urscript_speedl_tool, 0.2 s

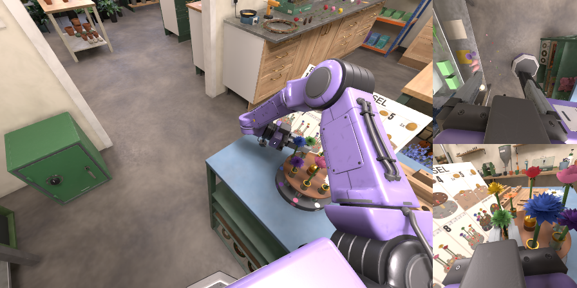R 312 502 415, 91 18 -38, -38 -4 -92, 18. L -542 193 49, 0 100 0, 92 0 38, 94. Base. Head -23 50. Camera 636, 0 76 65, 100 0 0

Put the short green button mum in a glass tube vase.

speedl(in_tool([-0.012, 0.000, -0.136, 0.00, 0.00, 0.00]), a=5) # right
rq_move(175) # right
speedl(in_tool([0.000, 0.000, 0.000, 0.00, 0.00, 0.00]), a=5) # left
rq_move(0) # left
set_base([0.000, 0.000, 0.00])
set_head([0.00, 0.00])
